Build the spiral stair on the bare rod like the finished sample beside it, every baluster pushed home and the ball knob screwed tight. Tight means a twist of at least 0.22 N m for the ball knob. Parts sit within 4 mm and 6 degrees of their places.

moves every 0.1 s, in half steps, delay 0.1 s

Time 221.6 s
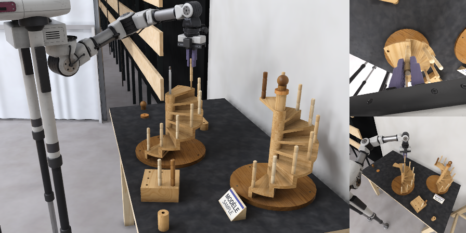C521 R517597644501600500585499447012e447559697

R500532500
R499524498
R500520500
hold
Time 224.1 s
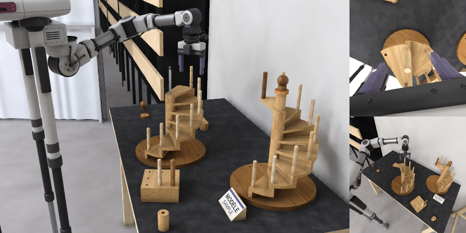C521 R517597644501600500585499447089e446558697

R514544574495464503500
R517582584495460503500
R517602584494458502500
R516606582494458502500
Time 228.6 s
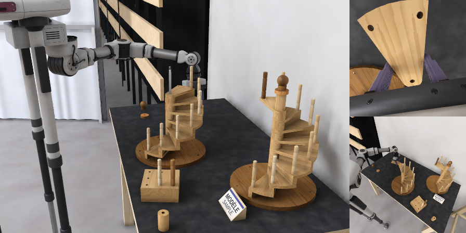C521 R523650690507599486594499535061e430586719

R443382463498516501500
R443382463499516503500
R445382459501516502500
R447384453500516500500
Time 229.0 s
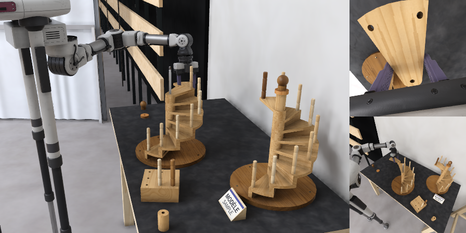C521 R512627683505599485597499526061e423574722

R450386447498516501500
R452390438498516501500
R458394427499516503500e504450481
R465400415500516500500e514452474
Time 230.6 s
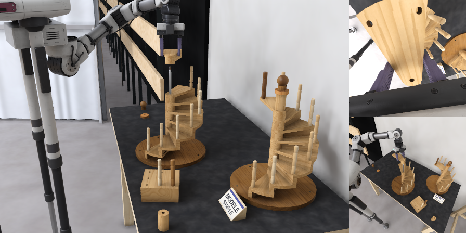C521 R495581633500599484600500496059e434550704

R500502496504500500500
R499504491506500498500
R499508491
R500512496
R500520500
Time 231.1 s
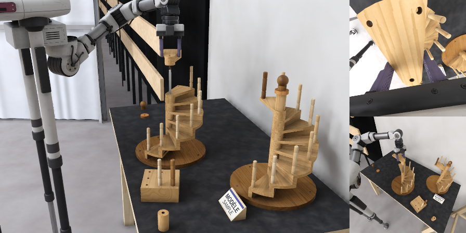C521 R495582632500599487600499496059e435549703

R498524501
R500528500
R500524500
R500516500
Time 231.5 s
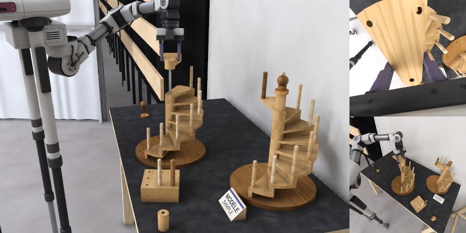C521 R495588632500599487600499496059e435551704

hold
hold
hold
R500524500
R500550500e506524510
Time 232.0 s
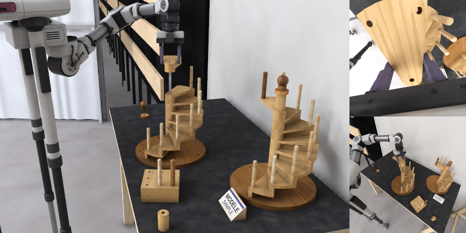C521 R495589632500599487600499496059e435552705

R500574500e510536515
R500580500
R500578500
R500568500
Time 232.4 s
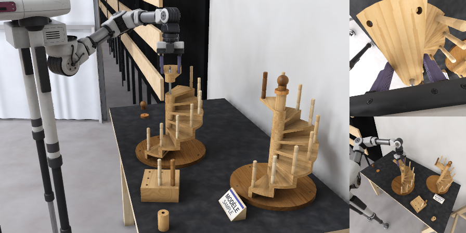C521 R495604632500599487600499496059e436559708

R500550500
R500536500
R500518500
hold
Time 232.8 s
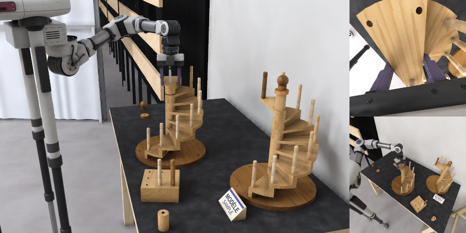C521 R495613632500599487600499496059e437562709

hold
R500504500500500500513
hold
hold
hold
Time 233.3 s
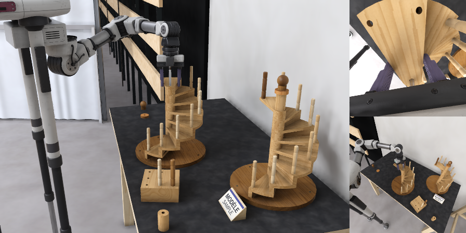C521 R495613632500599487600499496066e437562709

R499500498
hold
R500478496
R499444491501502502500
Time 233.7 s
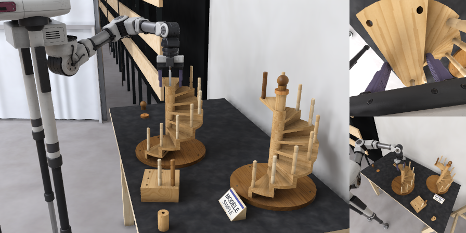C521 R495614632500599487600499496072e437561708

R496420464503506501500
R494422423504512500500e543476444
R489444386504518500500e569500426
R489474370504522500500e575504410
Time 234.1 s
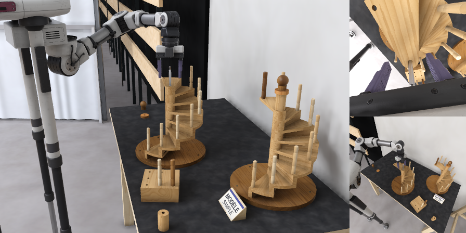C521 R494599622500599489600499491072e444557699

R488502365504522500500
R488524368504522500500
R489542370503522498500
R491556373503522498500
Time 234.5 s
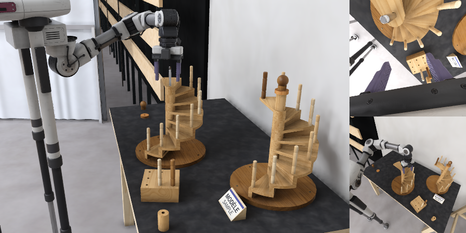C521 R491600596498600492597500476072e457556679

R489562374503520498500
R488566377503520498500
R490568379503520498500
R491570380503520498500e530542386
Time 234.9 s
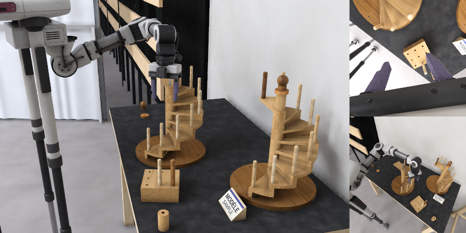C521 R489612571498600495592500462072e465561656

R491570380502520496500
R490568379502520496500
R491570380502520496500
R491572385503520498500
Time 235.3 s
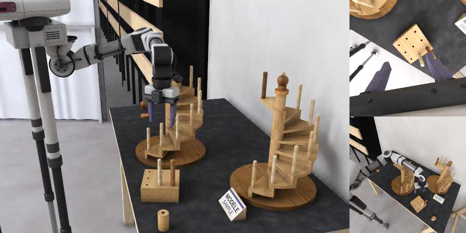C521 R487626546499600498586500449072e468569632

R494574409501516497500
R498574444501510497500
R501560478
R501532494
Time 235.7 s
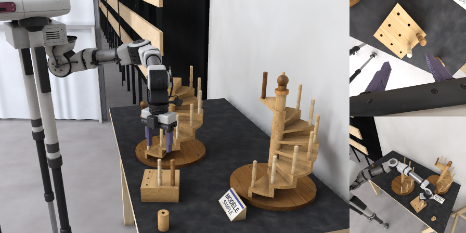C521 R486640530500600500581500441072e466578618

hold
hold
hold
R501528502500500500462
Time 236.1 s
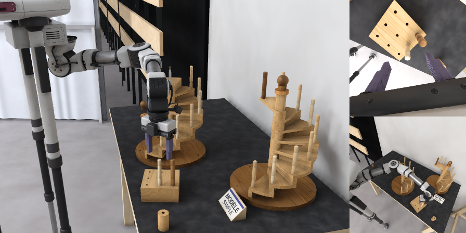C521 R486642530501600500581499441072e466578618

R501556502
R501570502
R500558500
R500534500
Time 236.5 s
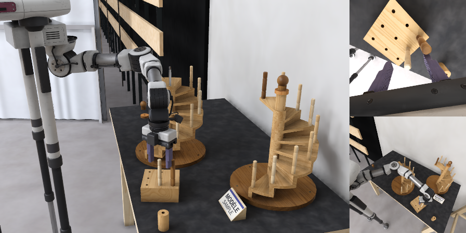C521 R487654530500600500581500441049e467584618

R500514500
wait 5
R500500500500500500466
hold
hold
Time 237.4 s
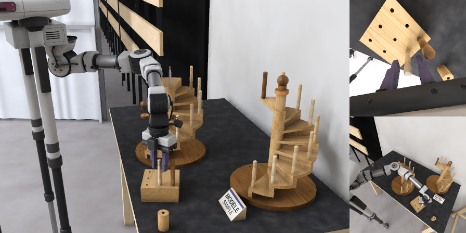C521 R487656530501600500581499441034e467584618

hold
hold
hold
hold
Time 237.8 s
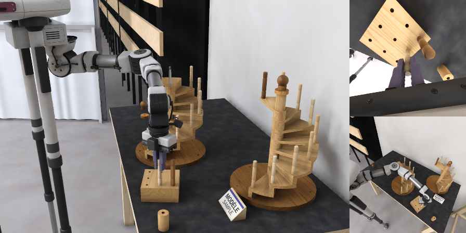C521 R487656530501600500581499441012e467584618

hold
R500480500
R500444500
R502408506
R507386519
R520386542
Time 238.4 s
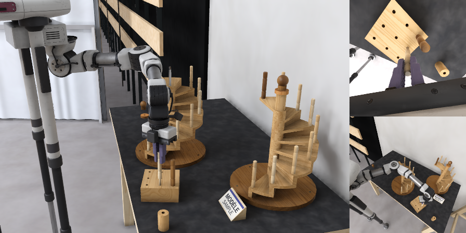C521 R487643531501600499581499441012e467577620

R533400571
R542416592
R545422601
R544422600
